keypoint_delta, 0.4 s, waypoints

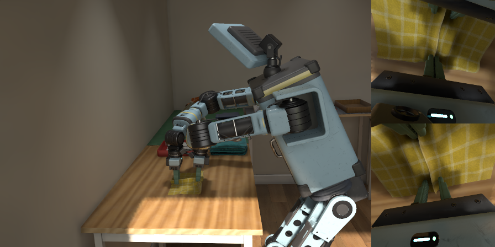R -78 636 1598, -1 100 2, -13 2 -99, 26. L 22 629 1586, -12 99 1, 12 0 99, 2. Base. Camera 1430, -1 22 98, 100 6 0

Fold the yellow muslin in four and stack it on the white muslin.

R500502501499500493501500503 L500500500499500496500500505 B500500500
